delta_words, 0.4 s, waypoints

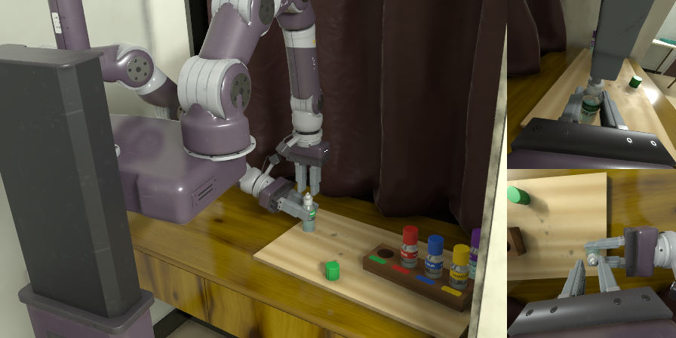R 95 636 1244, -1 100 -1, -83 0 55, 26. L 96 704 1247, 80 26 -55, -56 0 -83, 33. Base. Camera 770, -3 42 91, 100 6 0

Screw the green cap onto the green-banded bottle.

R right 11 down 9 near 78 ccw 19 open 11 L right 0 close 3 B500500500
